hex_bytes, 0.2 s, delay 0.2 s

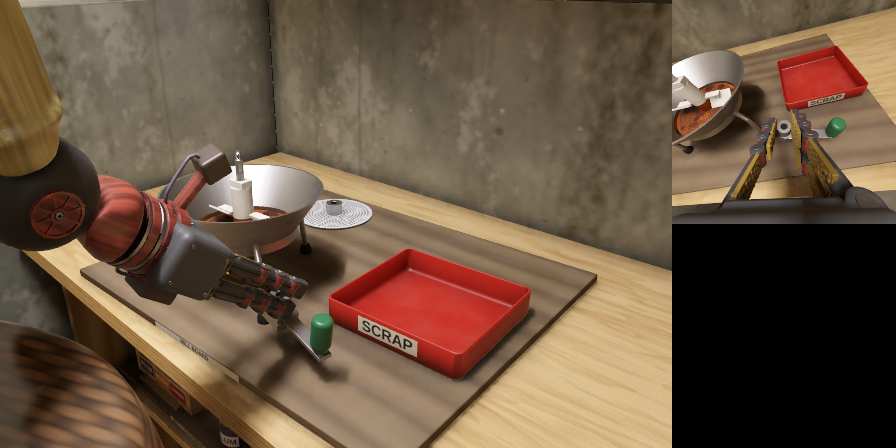R -71 316 548, 50 63 59, 66 16 -73, 22. Camera 405, -1 40 91, 100 2 0

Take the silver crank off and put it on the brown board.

7B2814838800800800E85
